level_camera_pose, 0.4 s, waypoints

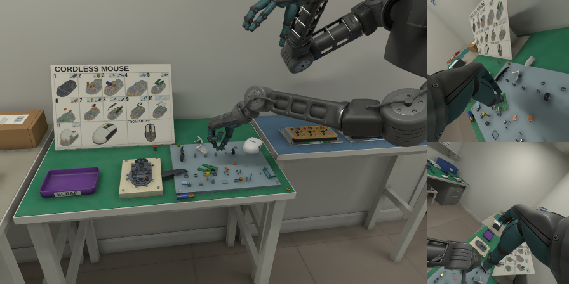R 153 155 853, -35 92 -17, -82 -39 -41, 96, tips 15 -12 123, 21 106 124, 4 106 125, -13 107 122. L 41 507 855, -7 100 2, 95 7 -31, 0, tips 15 -37 125, 16 -57 126, 7 -43 69, -10 -41 61. Base. Camera 587, 2 50 87, 100 -5 0
R538539463465592483418461459096t500500500i500500500m500500500r500500500 L510627464493600502595507469000t500500500i500500500m500500500r500500500 B500500500

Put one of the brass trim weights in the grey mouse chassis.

R538538463465592484417462459096 L510627464493600503595507469000t501494498i501506498 B621499499
